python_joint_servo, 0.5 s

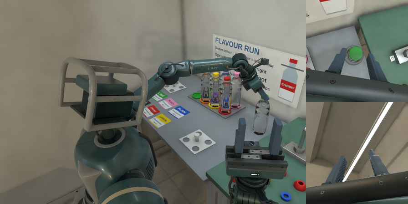R joints 64 73 -49 130 -85 -72 10, 331 -297 504, 1 1 100, 91 -42 0, 50. L joints 116 16 -117 46 -66 60 12, 717 155 223, 55 -15 -82, -26 -96 -1, 46. Torso joints 243. Base. Camera 91 -574 788, 14 84 -53, 96 -24 -13
right.servo_j([1.125, 1.279, -0.850, 2.266, -1.481, -1.256, 0.177])
right.gripper.move(0.050)
left.servo_j([2.024, 0.283, -2.040, 0.811, -1.155, 1.052, 0.203])
left.gripper.move(0.046)
torso.move(0.243)
base.move(0.000, 0.000, 0.000)

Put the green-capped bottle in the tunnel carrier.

left.servo_j([1.973, 0.250, -2.033, 0.736, -1.154, 1.035, 0.167])
